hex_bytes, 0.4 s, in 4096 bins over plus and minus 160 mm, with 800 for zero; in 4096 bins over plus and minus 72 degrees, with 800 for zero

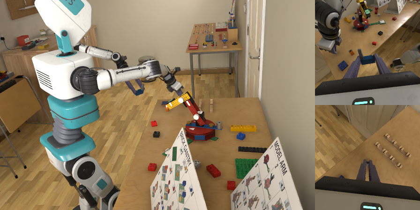R 95 773 1697, 44 86 24, 48 0 -88, 10. L -184 657 1650, 48 67 -57, -75 -2 -66, 53. Base. Camera 1607, -4 42 91, 99 10 0

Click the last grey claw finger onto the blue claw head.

8737FA6EE82A7FE7B5F1E8698058E8804832806A01800800800
